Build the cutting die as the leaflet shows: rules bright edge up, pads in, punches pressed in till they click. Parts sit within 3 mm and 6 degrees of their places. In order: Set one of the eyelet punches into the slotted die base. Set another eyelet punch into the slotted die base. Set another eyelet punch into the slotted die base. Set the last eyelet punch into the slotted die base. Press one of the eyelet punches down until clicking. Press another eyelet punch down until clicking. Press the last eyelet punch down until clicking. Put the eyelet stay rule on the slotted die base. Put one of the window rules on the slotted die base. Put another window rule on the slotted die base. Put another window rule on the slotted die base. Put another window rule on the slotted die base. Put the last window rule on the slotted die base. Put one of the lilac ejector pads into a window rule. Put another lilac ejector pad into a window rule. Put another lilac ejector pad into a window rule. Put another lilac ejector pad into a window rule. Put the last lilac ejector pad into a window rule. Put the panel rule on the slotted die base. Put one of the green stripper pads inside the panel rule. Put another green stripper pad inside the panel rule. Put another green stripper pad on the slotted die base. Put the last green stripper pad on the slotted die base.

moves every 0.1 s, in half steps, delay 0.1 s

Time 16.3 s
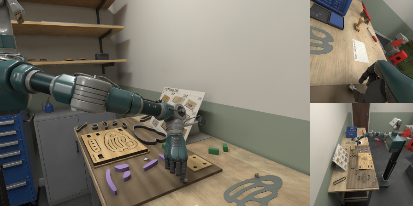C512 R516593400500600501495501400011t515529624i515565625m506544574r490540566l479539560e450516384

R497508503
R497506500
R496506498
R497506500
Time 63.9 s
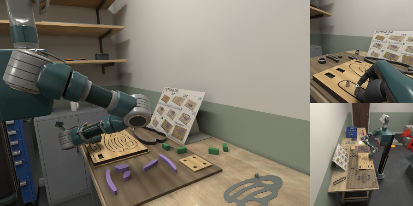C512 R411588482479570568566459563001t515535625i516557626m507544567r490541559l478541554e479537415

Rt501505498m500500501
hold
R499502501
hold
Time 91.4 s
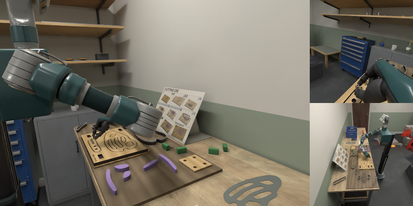C512 R418581476434573482437460567001t515535625i516557626m507544567r490541560l478540554e484542393

R497544494i501494498e483524508
R496526498
Rm500500501
hold
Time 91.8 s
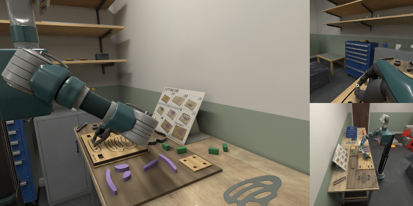C512 R418587475432570479438459567001t515535624i516557626m507544568r490541560l478540554e482545393

hold
hold
hold
R497500503
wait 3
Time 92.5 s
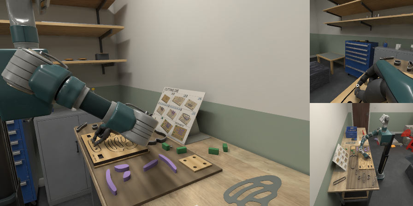C512 R418587475432570479438459567001t515535624i516557626m507544568r490541560l478540554e482545394

R499500501
R500500506501500501500
R500502506501502501500
R498504504
R499506501
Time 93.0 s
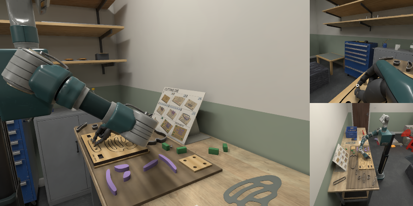C512 R418587476431570480439458567001t515535624i516557626m507544568r490541560l478540554e481546394

R497506500
R497504500
R497502500499500499500
R500502500496500496500
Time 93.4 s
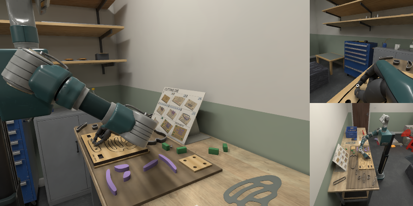C512 R418588476431570480438459567001t515535624i516557626m507544568r490541560l478540554e481546394

R499500501495500494500
R496500501493500493500
R496500501490500490500
R497500503489500488500
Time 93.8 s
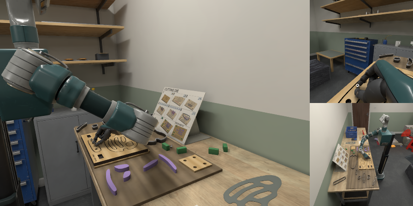C512 R418588476434572477437464569001t515535624i516557626m507544568r490541560l478540554e482545395

R497500503
hold
hold
hold
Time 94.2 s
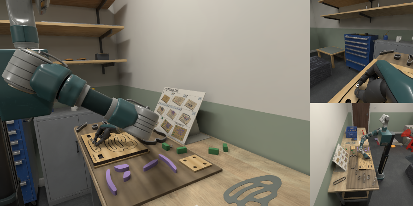C512 R418588476437574474435469570001t515535624i516557626m507544568r490541560l478540554e483542397

R497500500499500499500
R496500501497500497500
R494500503492500494500
R494502503486500488500
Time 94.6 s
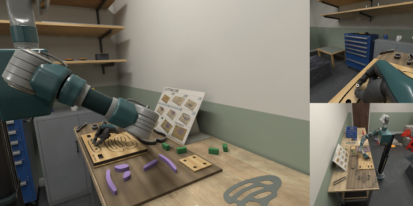C512 R418588476439574472435473571001t515535624i516557626m507544568r490541560l478540554e483541398

R494502505481500482500e512462533
R493502507479500481500e511458539
R493500507481500482500
R493500507484500482500
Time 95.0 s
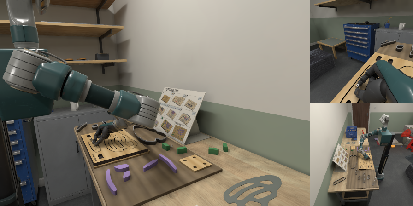C512 R417589477448577462433491573001t515535624i516558626m507544568r490541560l478540554e485533405

R494500505489500488500
hold
R497500500499500499500
Rt499505498
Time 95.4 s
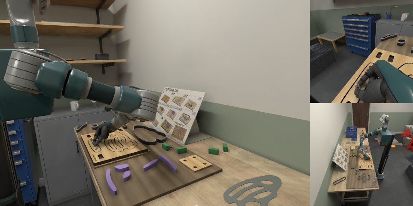C512 R417589477452577458432499574001t516535624i516557626m507544568r490541560l478540554e485531408

Rt500504499i501495499
Rt500502500i500498500
Rt501500500i500501500
Rt501499500
